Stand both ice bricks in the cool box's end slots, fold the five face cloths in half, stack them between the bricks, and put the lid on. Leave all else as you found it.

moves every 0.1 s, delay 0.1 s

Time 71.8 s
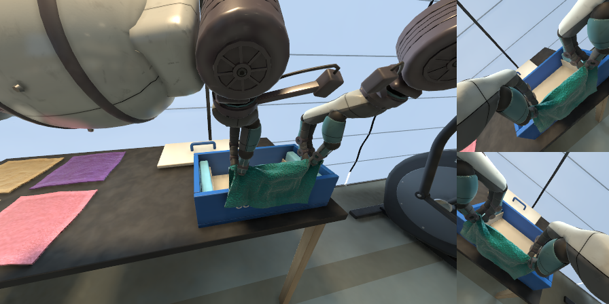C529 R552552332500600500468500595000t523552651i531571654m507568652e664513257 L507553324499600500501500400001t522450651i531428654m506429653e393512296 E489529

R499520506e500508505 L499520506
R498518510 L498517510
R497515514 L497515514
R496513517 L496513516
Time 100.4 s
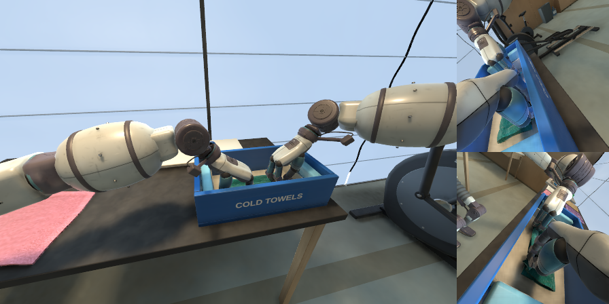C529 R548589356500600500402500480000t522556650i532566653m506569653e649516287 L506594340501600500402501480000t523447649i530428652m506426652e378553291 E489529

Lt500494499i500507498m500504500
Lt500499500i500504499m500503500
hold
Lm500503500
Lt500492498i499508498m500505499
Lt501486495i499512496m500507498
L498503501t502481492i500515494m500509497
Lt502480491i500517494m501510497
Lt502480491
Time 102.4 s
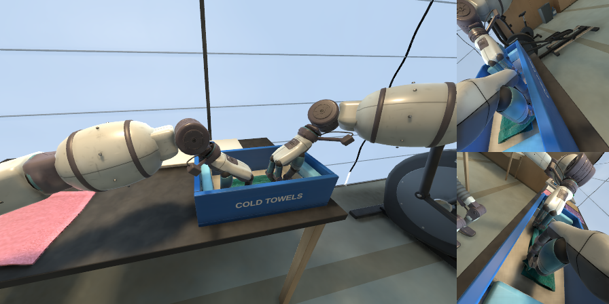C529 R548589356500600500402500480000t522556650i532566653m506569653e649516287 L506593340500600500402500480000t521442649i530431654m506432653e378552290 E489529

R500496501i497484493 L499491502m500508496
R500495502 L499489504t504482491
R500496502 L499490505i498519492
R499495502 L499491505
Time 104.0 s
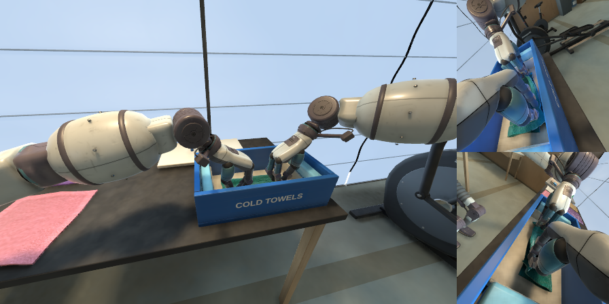C529 R547587357500600499402500480000t522556650i529567653m506568653e648515287 L508587343502600501409502459008t521456653i530428654m506428654e377548291 E489529

R500503500 L503501500501487499500t500503500i500498500m500498500e497494498
R499503500 L502501500501487499500t500505500i500495500m500495500
R499502500 L502500500501487499500t501502500i500498500m500498500
R500503499 L501501500501487499500t501505500i500495500m500495500
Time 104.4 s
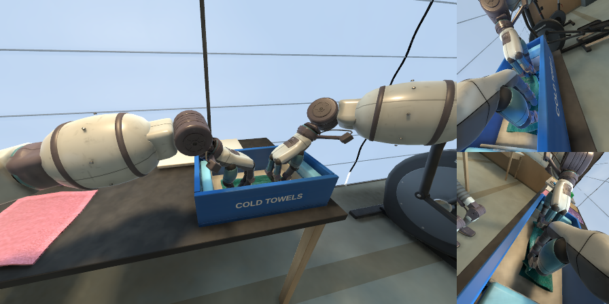C529 R547588357500600500402500480000t522556650i529567653m506568653e648515288 L508588343504600502417504445016t521460653i530424654m506424654e377547290 E489529

R500503499 L501502500501489499500t500507500i500493500m500493500
R500503500 L501505500501493499500t500509500i500491500m500491500
R499502500 L500507500
R499502500 L499509500
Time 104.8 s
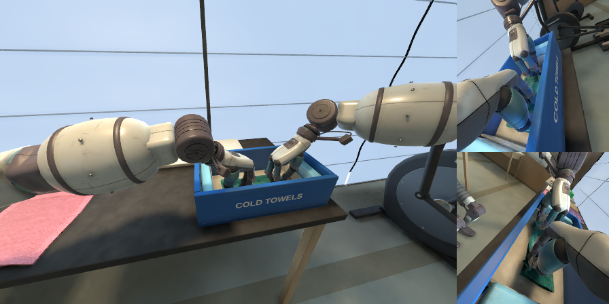C529 R547589356500600500402500480000t522556650i529567653m506568653e648515288 L509589343505600504425506434034t521469653i530415654m506415654e377548290 E489529

R499502499 L499509500
R500502500 L500507500e500501500
R500502500 L500504500e500499500
L500502500
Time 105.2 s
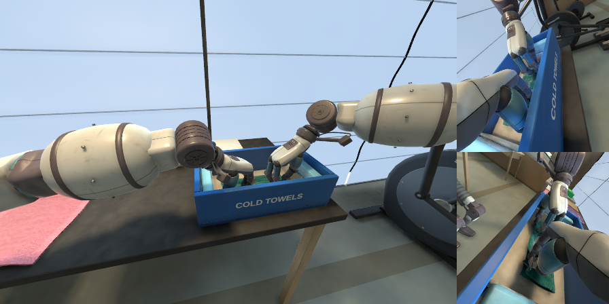C529 R547590356500600500402500480000t522556650i529567653m506568653e648515288 L509592343505600504425506434036t521470653i530414654m506414654e376549290 E489529

hold
hold
hold
L501501500
L500503500
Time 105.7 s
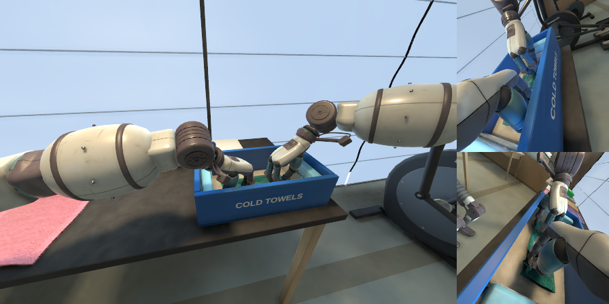C529 R547590356500600500402500480000t522556650i529567653m506568653e648515288 L509592343505600504425506434036t521470653i530414654m506414654e376549290 E489529

L500503500
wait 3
L500501500i500501500
L500502500
L500503500m500501500
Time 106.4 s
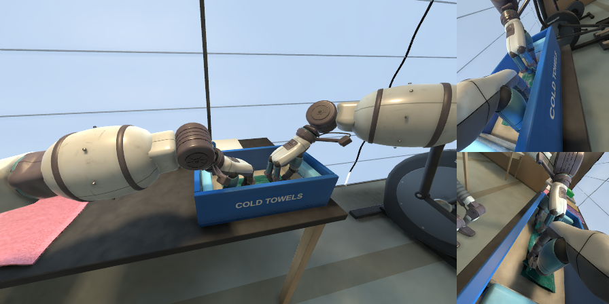C529 R547590356500600500402500480000t522556650i529567653m506568653e648515288 L509593343505600504425506434036t521470653i530414654m506414654e376550290 E489529

L500503500
L500503500i501500501
Lm500500501
hold
Lt500500501
hold
L500503500
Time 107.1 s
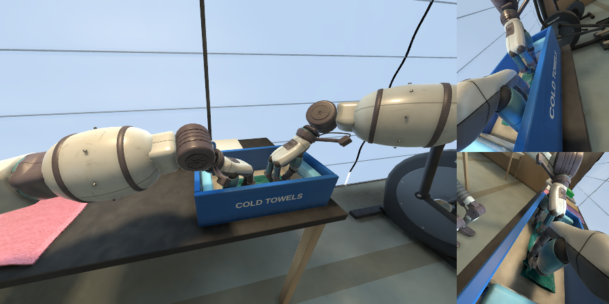C529 R547590356500600500402500480000t522556650i529567653m506568653e648515288 L509593344505600504425506434035t521470654i530414655m506414655e376550290 E489529

Li500500499m499500500
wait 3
Lt500497499m500502499
L501503501t500496499
Lt501490498i500504499m501503499
L502503502t502480495i499510497m501506498
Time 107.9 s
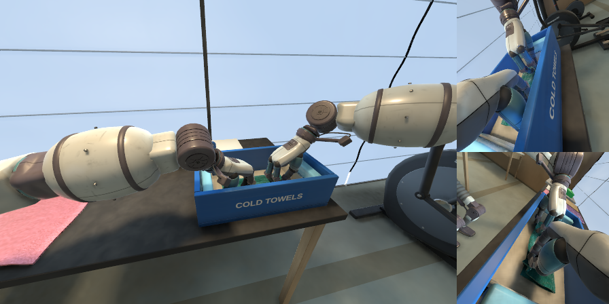C529 R547590356500600500402500480000t522556650i529567653m506568653e648515288 L509594344505600504425506434032t521467653i530415654m505416654e377550290 E489529

L502503502t503471491i499517495m501509497
L502502502t503475491i500517495m500510497
L501502501t502484494i500512497m500508498
L501502501t501487495i500511497m500506499
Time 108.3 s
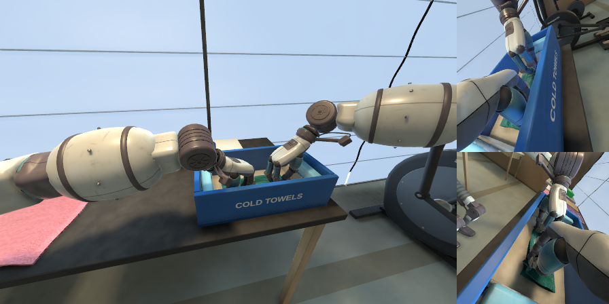C529 R547590356500600500402500480000t522556650i529567653m506568653e648515288 L510594344505600504425506434002t524447648i530425651m506424651e377550290 E489529

L502502501t501486494i500512496m500505499
L502502502t501484494i500513496m500506499
L502503502i499514496
L502503502t501483494i499515496m500505499
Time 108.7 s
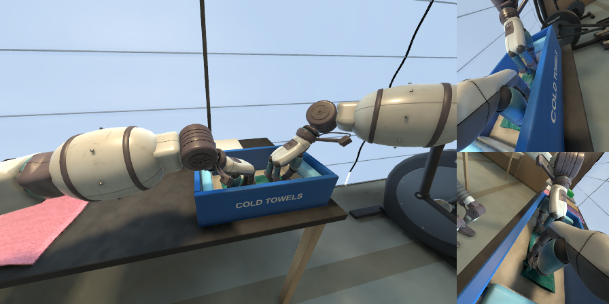C529 R547590356500600500402500480000t522556650i529567653m506568653e648515288 L510594345505600504425506434000t524447649i530426652m506428651e378551291 E489529

L502503502t501482493i499516495m500506499
L503503502t501481492
L503503502t502480491i500517494m501506498
L503503503t502479491
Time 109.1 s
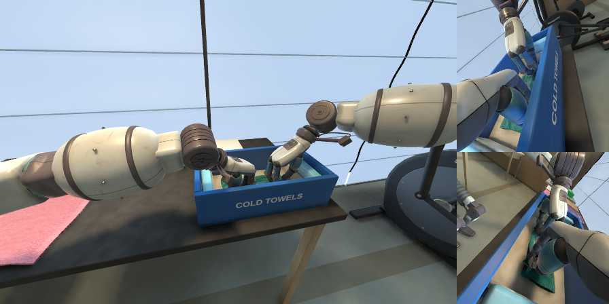C528 R547590356500600500402500480000t522556650i529567653m506568653e648515288 L511594345505600504425506434000t523448650i530427653m506431652e379551292 E489529

hold
Li499517494m500505499
L502503501t502478491
Lt502477490i499517493
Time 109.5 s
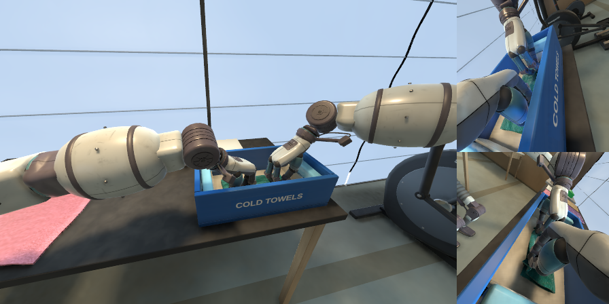C528 R547590356500600500402500480000t522556650i529567653m506568653e648515288 L512594346505600504425506434000t523448650i530428653m506433652e379551292 E489529

L501503501i499518493m500505498
Lt502476490
L501503501
Lm500505498
Lt503475489i500519492
Lm501506497
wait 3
R500499501 L501501501
R500498502 L501499501
R500496503 L500495501
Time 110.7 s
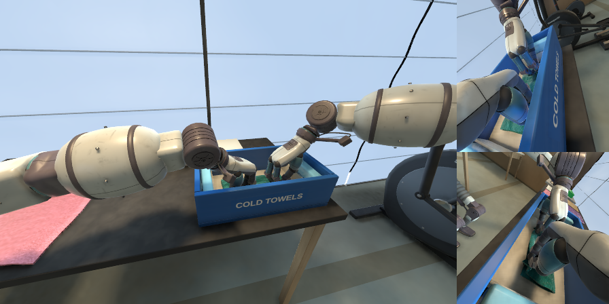C529 R547590356500600500402500480000t522556650i529567653m506568653e648515288 L512594346505600504425506434000t523448651i530428654m507433652e379550292 E489529

R500495503 L499492502
R500494503 L498490502
R500494503 L498490502499501501500
R500494503 L498490503499503501500
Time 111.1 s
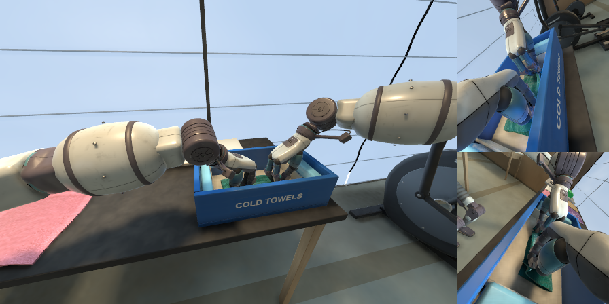C529 R547588358500600500402500480000t522556650i529567653m506568653e648514288 L511590346505600504425506435000t523447651i530428654m507433652e379548292 E489529

R500494503 L498490504499504501500
R499494503 L497491504499504501500
R499494503 L497491505499503501500
R500494503 L497492506499503501500
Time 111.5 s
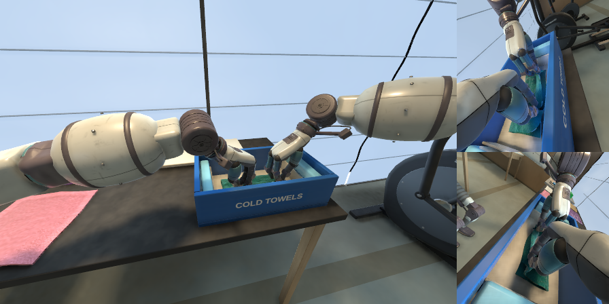C529 R547586358500600500402500480000t522556650i529567653m506568653e647514288 L510587347503600502422504438000t523447651i530428654m507433652e380547292 E489529

R500494504 L497492506499503501500
R500494504 L497492507499503501500
R500494503 L496493507499503501500
R500494503 L496494507499503502500e502493502
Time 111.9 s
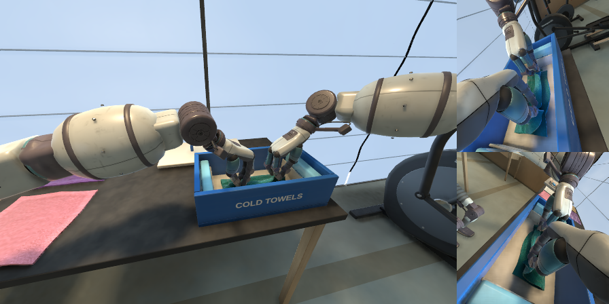C529 R546583360500600500402500480000t522556650i529567653m506568653e646513289 L509584350502600501419502441000t523447651i530428654m507433652e380545293 E489529

R500495503 L497495507499503502500e502493502
R500496502 L498495507500503501500e503495502
R500497502 L498497505
L498498503500501500500
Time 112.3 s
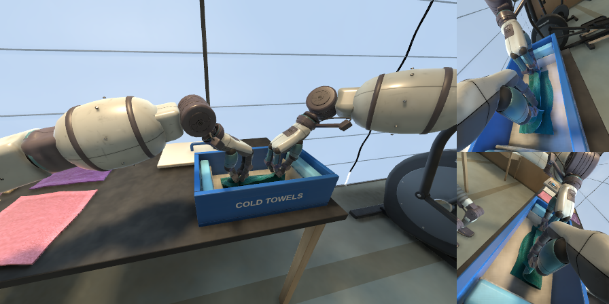C529 R546581361500600500402500480000t522556650i529567653m506568653e646512289 L508581353500600500416500445000t523447651i530428654m507433652e381543294 E489529

hold
R500500500 L500500500
hold
hold
R499498502 L499498502500501500500
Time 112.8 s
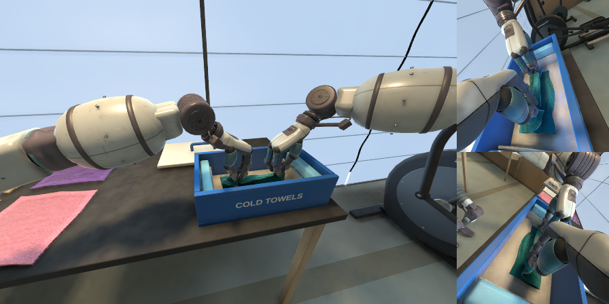C529 R546580361500600500402500480000t522556650i529567653m506568653e646512290 L507581353500600500416500446000t523447651i530428654m507433652e381543294 E489529

R498495504 L497495504500503500500
R496492507 L496491507500505500500
R495490509 L495489510500506500500
R494489511 L495488511500507500500
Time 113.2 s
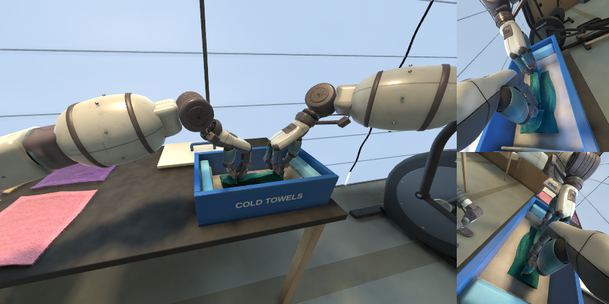C529 R545578363500600500402500480000t522556650i529567653m506568653e644510291 L506578355500600500413500450000t523447651i530428654m507433652e382542294 E489529

R495489512 L495489511500507500500
R495490512 L495490511500507500500
R495490512 L495490512500507500500
R495491512 L495490513500508500500
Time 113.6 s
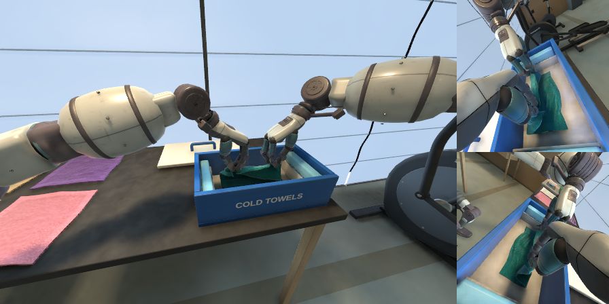C529 R543573368500600499402500480000t522556650i529567653m506568653e640508294 L504574360500600500409500459000t523447651i530428654m507433652e384542295 E489529

R496491513 L496491513500508501500
R497492514 L497492514500507501500
R497491515 L497491514500505500500e508495505
R497492514 L497492514500504500500m500506498
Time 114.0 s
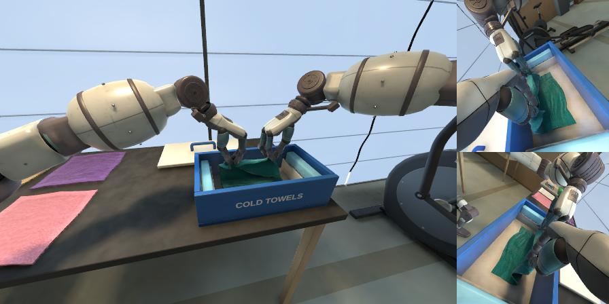C529 R542570373500600499402499480000t522556650i529567653m506568653e636506298 L502570365500600500405500469000t523447651i530428654m507433652e387542298 E489529

R497493514501500499500 L497493515500503500500
R497494515 L497494515500503500500
R497494515 L497494515500504500500i500520492m500506497
R497494515 L497494515500504500500
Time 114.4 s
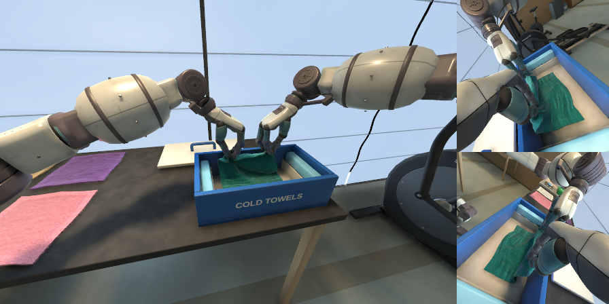C529 R540567379500600500402500480000t522556650i529567653m506568653e633505301 L501568371500600500404500473000t523447651i530428654m506434652e390541299 E489529

R497495513 L498495513500504501500
R499500507 L498500507501504501500i498520492
R500506499 L500505500501503500500
R501511493 L501511494t502476489
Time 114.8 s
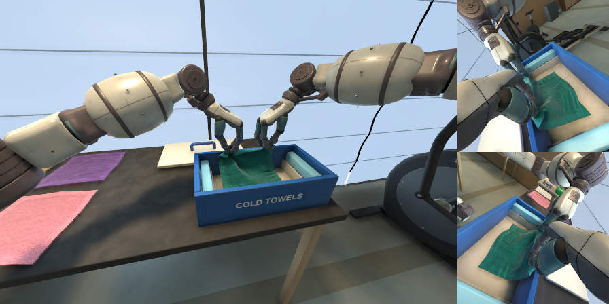C529 R539566383500600500402500480000t522556650i529567653m506568653e629504303 L500566376499600500402499479000t524446651i531428654m506434652e393541301 E489529

R502512491 L502512491e494504497
R503513491 L502514490500499500500e494503497
R503513490 L502513490500498500500
R502513490 L502513490500496500500
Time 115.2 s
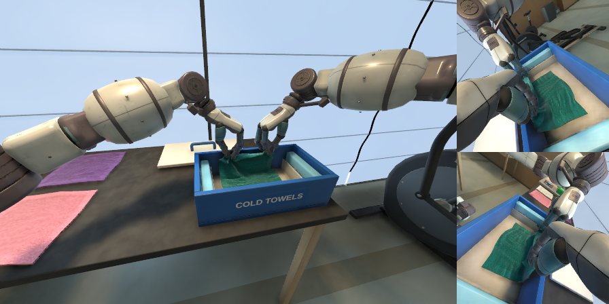C529 R540570380500600500402500480000t522556650i529567653m506568653e632506302 L501570373500600500402500479000t523446651i531428654m506434652e391543300 E489529

R502513489 L502513490500495500500
R502513490 L502513490499494500500
R502512490 L502512489500494500500
R502512490 L502512489500494500500
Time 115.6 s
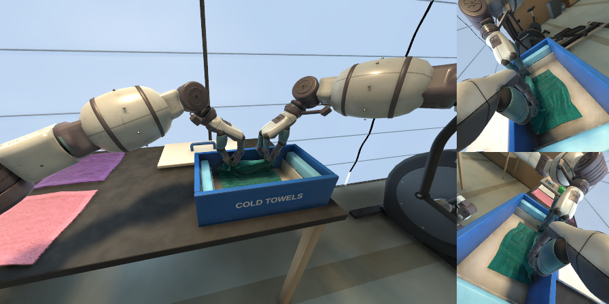C529 R541576376500600500402501480000t522556650i529567653m506568653e635508300 L502576369499600500404499473000t523446651i531428654m506434652e388545298 E489529

R502512489 L501512489500494499500
R503512489 L502512489500494499500
R503512488 L502512489500494500500e491499494
R502511488 L503511488500494500500
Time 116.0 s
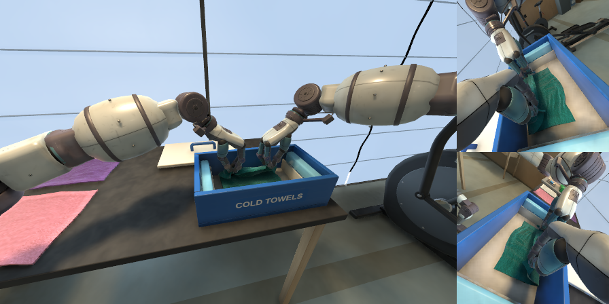C529 R542581372501600500402501480000t522556650i529567653m506568653e638510298 L503581364500600500406500465000t523446651i531428654m506434652e385547296 E489529

R502511488 L502510488500493500500
R502510488 L502511487500493500500
R502510487 L502510488500493500500
R503508490 L502508490500495500500
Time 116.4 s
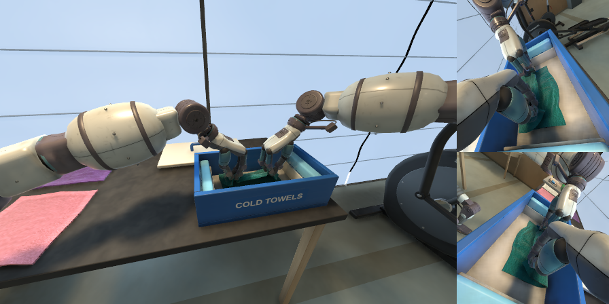C529 R543586366501600500402501480000t522556650i529567653m506568653e642512295 L504586359500600500411500455000t523446651i531428654m506434652e381547293 E489529

R502506493 L502506492500496500500
R501503496
hold
hold
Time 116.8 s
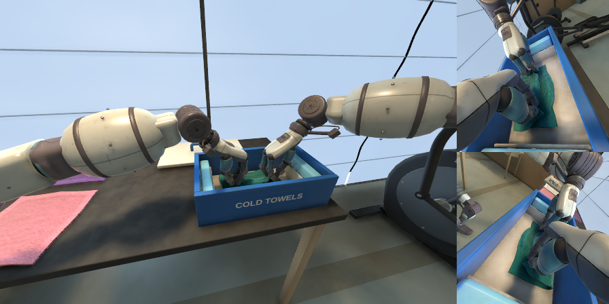C529 R543588364501600500402501481000t522556650i529567653m506568653e643513293 L504588356500600500413500450000t523446651i531428654m506434652e380548293 E489529

hold
hold
R501500499 L500501498
R501501497500500501500 L500502496
R502503494 L501503493
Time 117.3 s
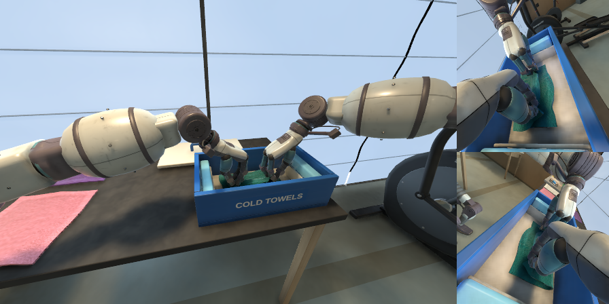C529 R544588363500600500402500480000t522556650i529567653m506568653e643513293 L504588355500600500413500451000t523446651i531428654m506434652e380548293 E489529

R502504493 L501503492
R502505493 L501504492
R502505493 L501505492
R501505492 L501506492
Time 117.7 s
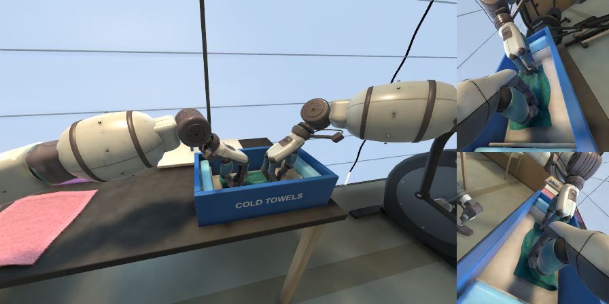C529 R544590360500600500402500481000t522556650i529567653m506568653e645514291 L505590352500600500413500451000t523446651i531428654m506434652e379549292 E489529

R501505493 L501505492499499500500
R501505495 L501504494e497499498
R502504496499500500500 L501504495e498498499
hold
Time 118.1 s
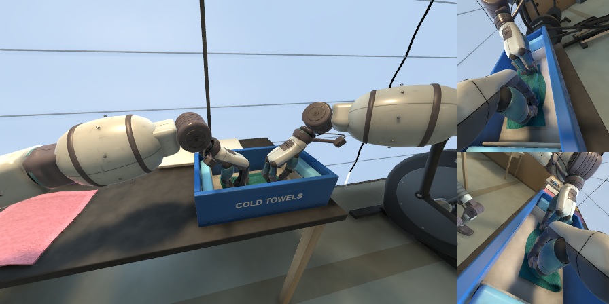C529 R545592358500600500402500481000t522556650i529567653m506568653e647515290 L505592350500600500414500450000t523446651i531428654m506434652e378549291 E489529

hold
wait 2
R500501500t503519492i500485494m501492497 Lt502478491i499518493m500505498
Rt501507497i500492497m500497498 L499502500t500491496i499511496m500501499
R501501501t500491502i500504500m500505500 Lt499507501i499500499m500493501
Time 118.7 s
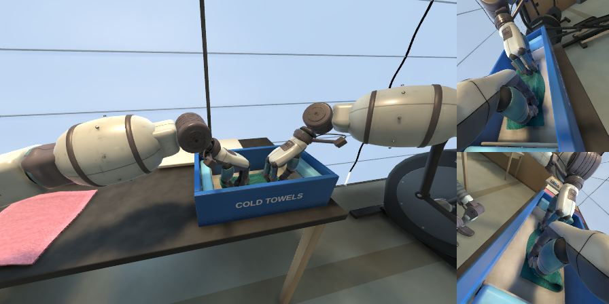C529 R545592358500600499402500481000t522556650i530567653m506568654e647515290 L505592349500600500413500450000t523446651i531428654m506434652e378549291 E489529

R502501501t499489503i500504501m500503501 L498501499t498509502i499501500m500495502
Rt500485503i500508501m500507501 Lt499514503i499497501m500491503
R501500500t500491502i500504501m500503501 Lt499511502
R501500500t500493500i500505500m500506500 L499501500t500508500i500493500m500491501
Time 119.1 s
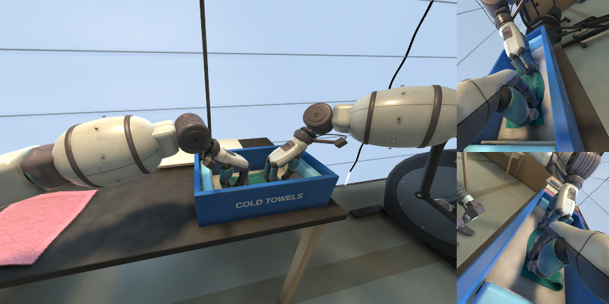C529 R546592358500600499402500481010t521543653i530574654m506574654e647516290 L505592349500600500413500450011t521458653i530426655m506426654e378549291 E489529

Rt500499500i500501500m500503500 Lt501500500i500497500m500496501
R501500500t500497500i500504500m500505500 L499500500t500501500i500495500m500494500
R501500500t500498500i500502500m500502500 L499500500t500501500i500496500
R502500501t500495500i500505500m500504500 L499500499t500505500i500492500m501492500
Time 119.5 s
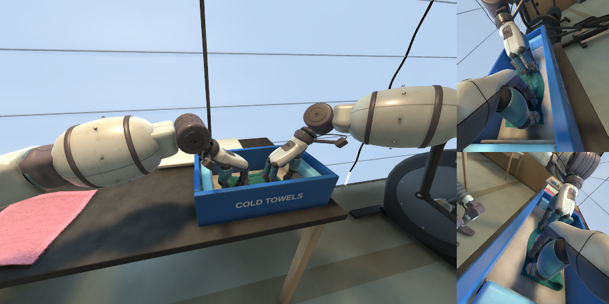C529 R546592358500600499402500481019t521539653i530577654m506578654e647516289 L504592349500600499413499450021t521461653i530421655m506420655e377549291 E489529

Rt500498500i500502500m500501500 L499500499t500502500i500496500m501497500
Rt500496500i500504500m500504500 L499500500t500504500i500494500m500495500
R501500500t500498500i500502500m500502500 L499500500m500497500
Rt500495500i500505500m500505500 Lt500506500i500492500m500494500
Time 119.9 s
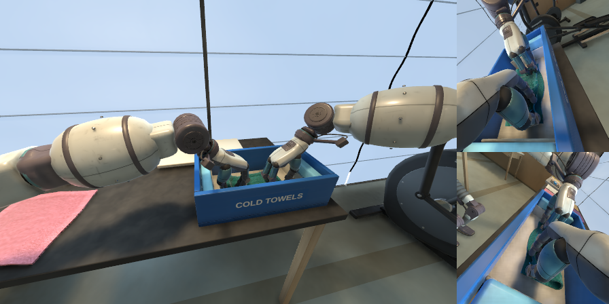C529 R546592358500600499402500481025t521535653i530580654m506581654e647516289 L504592348500600499413499450029t521465653i530416654m506415655e377549290 E489529

R501500500t500495500i500506500m500505500 L499500499t500505500m500495500
Li500495500
L499501500m499500500
Li500499500m500502500
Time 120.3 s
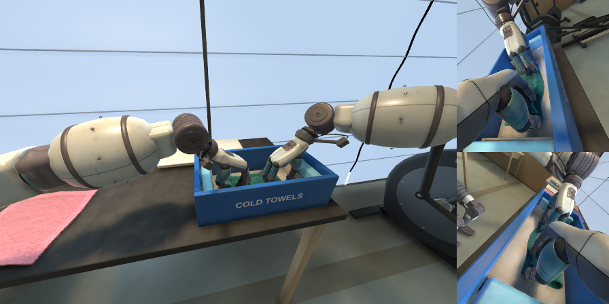C529 R547592358500600499402500481037t521530653i530587654m506587654e647516289 L504592348500600499413500450042t521471653i530409654m506409654e377549290 E489529

Li500501500m500503500
L500499500i500502500m500503500
R500495500 L500495500i500502500m500503500
R500489501 L500489501i500502500
R500481501 L500481501i500502500
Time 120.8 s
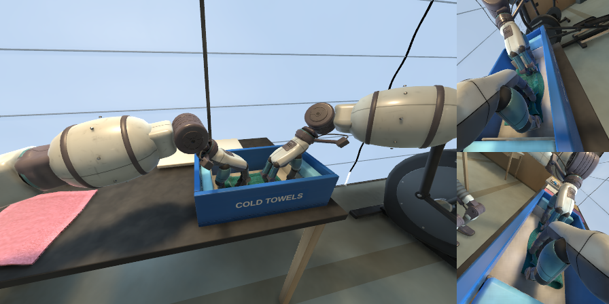C529 R547591358500600499402500481037t521530653i530587654m506587654e648515289 L503591348500600499413499450039t521471653i530411654m506413655e377548290 E489529

R500477501 L500476501
R500474501 L500473500i500501500e501485501
R500474501 L500474501e501484501
R500478500 L500479501e500486500
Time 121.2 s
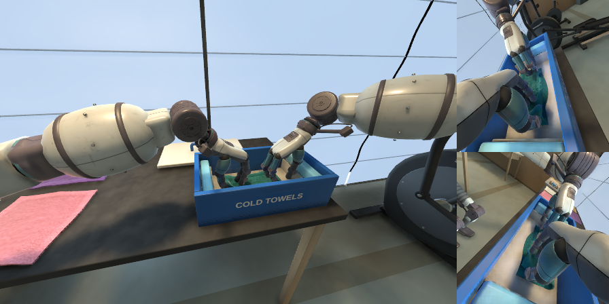C529 R547581359500600500402500480037t521530653i530587654m506587654e647512288 L503581349500600500414500450038t521471653i530412654m506413655e377543291 E489529

R500485500 L500485501e500491500
R500492501 L500492500e500497500
hold
hold
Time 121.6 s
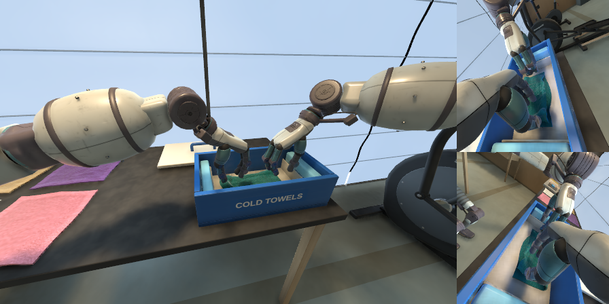C529 R547576359500600500402500480037t521530653i530587654m506587654e647511288 L503576349500600500414500450038t521471653i530412654m506413655e378541291 E489529

L500500500
R500499500i500499500 L500499500
R500493500500503500500 L500493500500498500500i500501500
R500486500500507500500t501501500m500499500 L500486501501495500500t500499500m500501500
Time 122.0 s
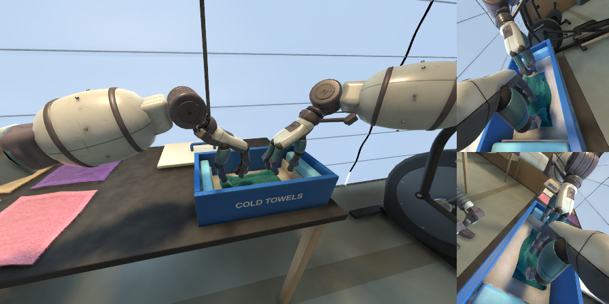C529 R547576359500600499402500481037t521529653i530587654m506587654e647511287 L503576349500600499414499450038t521471653i530412654m506413655e378540291 E489529

R499477500501513500500t501502500i500501500m500501500 L499476501501491500500i500499500
R498471500501516500500t501507499i500498500m500499500 L498471500500488500500t501494499i500502500m500502500e499479498
R497472500501518500500t500502500m500498500 L497471501500486500500t500498500e499475497
R497479500501518500500t500504499m500499500 L495478502501486500500t500497500i500501500
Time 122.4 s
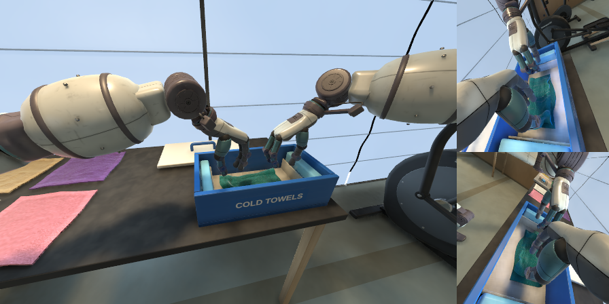C529 R546568359500600500400500496034t522532653i530587654m506587654e649508283 L503568349500600500420500440035t521469653i530413654m506414655e378535290 E489529

R496487501501518500500t501510498i500494499m500497500 L494486502501486500500t501491498i500505499m500504499
R495493501500518500500t500498500i500501500m500501500 L493493501500486500500t500501500i500501500m500501500
R492496501500518500500t500502500i500498500m500499500 L491496501500486500500
R490497500500518500500t499493502i500502501 L488496501500486500500t499505501i500499501
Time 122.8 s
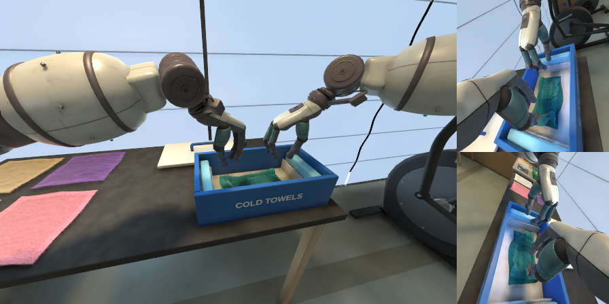C529 R544561359500600500403500525027t522537652i530583654m506585654e651504278 L500561350500600500435500424028t522465652i530417654m506417654e377528289 E489529

R488496499501518500500 L485496500500486500500
R486496499501518500500 L484497499500486500500
R483497498501518500500t500499500 L482497499500486500500e492491491
R481497499501518500500 L479497499500486500500e492490490
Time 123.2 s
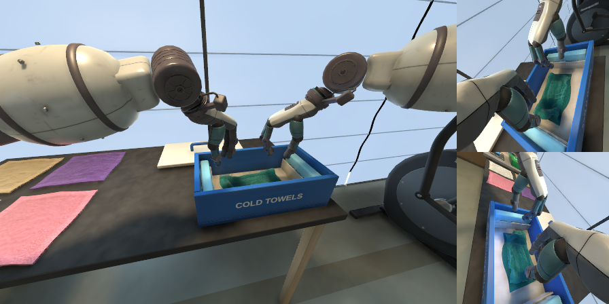C529 R540560359500600500411500546031t521532654i530584655m506584654e650500276 L495560350501600500449500414031t521468653i530416655m506417654e374526287 E489529

R479498498501518501500 L476497499500486501500e488492488
R478498498500518501500 L475499498500486501500e488495488
R476498498500518500500e488480502 L473498498500486500500e488495487
R474498498501518500500i500499500e470460503 L472498498500486500500e487496486
